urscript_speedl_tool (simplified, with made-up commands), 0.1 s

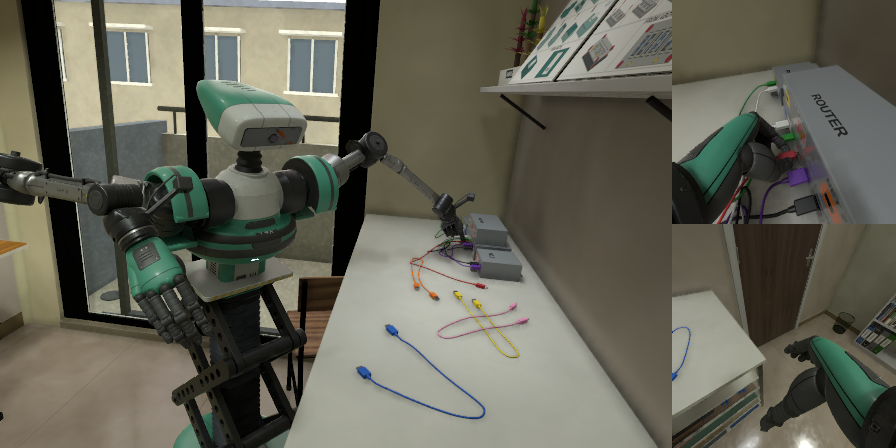R -203 353 641, 43 88 20, 40 1 -91, 96, tips 15 -12 123, 21 106 124, 4 106 125, -13 107 122, -28 104 102. L 520 531 1626, 53 85 -5, -8 -1 -100, 0, tips 12 -37 124, 16 -57 125, 6 -45 63, -10 -42 56, -22 -42 51. Base. Camera 568, 2 29 96, 100 -5 0

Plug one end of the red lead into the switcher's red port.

right: speedl(in_tool([0.000, 0.000, 0.000, 0.00, 0.00, 0.00]), a=5)
right: rq_move(0)
right: set_thumb([0.000, 0.000, 0.000])
right: set_index([0.000, 0.000, 0.000])
right: set_middle([0.000, 0.000, 0.000])
right: set_ring([0.000, 0.000, 0.000])
right: set_little([0.000, 0.000, 0.000])
left: speedl(in_tool([-0.047, 0.000, -0.029, 0.00, 0.00, 0.00]), a=5)
left: rq_move(255)
left: set_thumb([-0.013, 0.036, 0.016])
left: set_index([-0.014, -0.032, 0.026])
left: set_middle([0.000, 0.000, 0.000])
left: set_ring([0.000, 0.000, 0.000])
left: set_little([0.000, 0.000, 0.000])
set_base([0.000, 0.000, 0.00])
